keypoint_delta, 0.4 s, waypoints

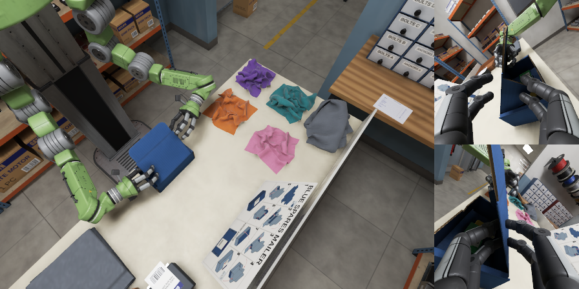R -271 890 339, 73 18 66, 60 -63 -49, 2, tips 18 -15 144, 18 3 142, -18 6 143, -18 -11 143. L -186 865 494, -47 20 -86, -60 64 48, 46, tips 18 31 147, 18 -31 147, -18 -31 147, -18 32 147. Base. Camera 1806, -2 89 45, 100 2 0

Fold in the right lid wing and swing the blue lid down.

R500502500503497498497503503t500515493i500475483m500474485r500530482 L494398525530547510533571505t500500500i500500500m500501500r500499500 B500500500
